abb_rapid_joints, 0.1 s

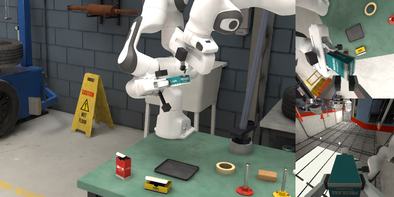R joints 45 -19 -34 162 117 84 -155, 424 -104 1178, 24 92 32, -97 25 0, 46. L joints 24 -7 16 114 22 65 18, 438 -47 1239, -8 -34 -94, 24 91 -35, 14. Camera 1604 707 1525, -75 -59 -28, -63 78 3
T_ROB_R: MoveAbsJ [45.4,-18.8,-34.0,161.9,117.2,83.8,-154.6], vmax, fine, tool0;
T_ROB_R: g_MoveTo 45.6;
T_ROB_L: MoveAbsJ [24.5,-7.5,16.5,114.3,22.3,65.1,18.0], vmax, fine, tool0;
T_ROB_L: g_MoveTo 13.8;

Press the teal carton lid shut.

T_ROB_R: MoveAbsJ [45.4,-18.7,-34.1,161.9,117.2,83.9,-154.6], vmax, fine, tool0;
T_ROB_R: g_MoveTo 35.7;
T_ROB_L: MoveAbsJ [24.4,-7.3,16.5,113.8,22.2,65.6,18.2], vmax, fine, tool0;
